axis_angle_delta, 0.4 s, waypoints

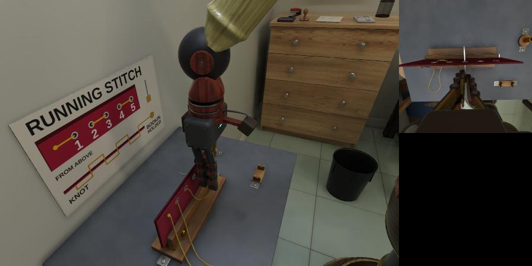R 588 274 123, 0 0 -100, 11 -99 0, 2. Camera 394 588 506, 46 -68 -57, -85 -53 -6

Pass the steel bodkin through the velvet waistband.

position: 1.0 0.1 -0.1; rotation: 0.19 -0.98 -0.04 0.3; gripper: 0.0
